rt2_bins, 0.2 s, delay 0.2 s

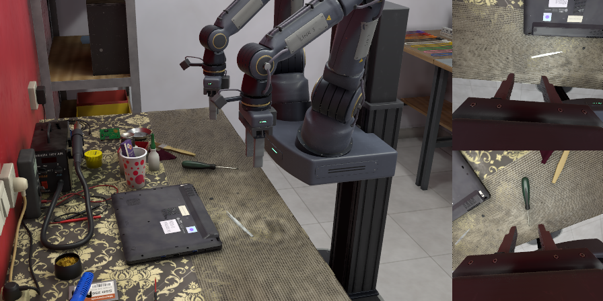R 342 -29 192, 0 1 -100, -35 -94 0, 41. L 340 382 232, -1 0 -100, 1 -100 0, 50. Base. Camera 672 1455 747, -22 -89 -41, -97 24 1

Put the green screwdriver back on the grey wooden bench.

0 128 128 128 128 128 128 161 128 128 128 128 128 128 139 128 128 128
